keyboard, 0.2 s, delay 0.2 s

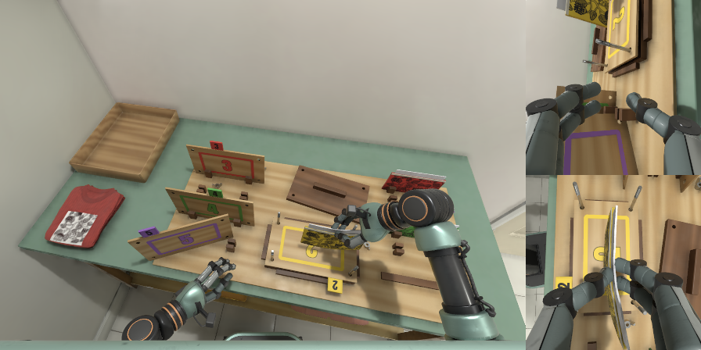R 200 639 275, -45 88 17, 15 -12 98, 0, tips 0 -7 145, 12 8 147, -12 8 146. L -95 712 191, 64 36 68, -8 91 -41, 28, tips 0 23 146, 12 -22 147, -12 -22 147. Base. Head 0 54. Camera 1641, 0 81 58, 100 0 0

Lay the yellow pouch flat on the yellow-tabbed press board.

R> a16 f16 s14 k1 e1 L> a1 s1 x1
